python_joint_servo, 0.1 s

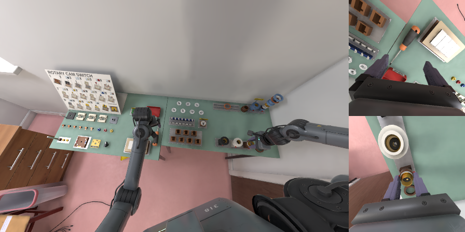R joints 34 103 -90 118 -35 -12 -140, 169 -523 73, 0 1 -100, 85 -52 0, 36. L joints 15 -4 -29 96 11 -111 19, 461 46 126, 0 0 -100, 0 100 0, 94. Torso joints 591. Base. Camera 215 -19 820, 37 -13 -92, -33 -94 0
right.servo_j([0.596, 1.800, -1.577, 2.061, -0.602, -0.212, -2.450])
right.gripper.move(0.036)
left.servo_j([0.262, -0.068, -0.509, 1.672, 0.192, -1.940, 0.330])
left.gripper.move(0.094)
torso.move(0.591)
base.move(0.000, 0.000, 0.000)

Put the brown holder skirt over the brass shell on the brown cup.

right.servo_j([0.605, 1.841, -1.549, 2.096, -0.637, -0.198, -2.432])
right.gripper.move(0.060)
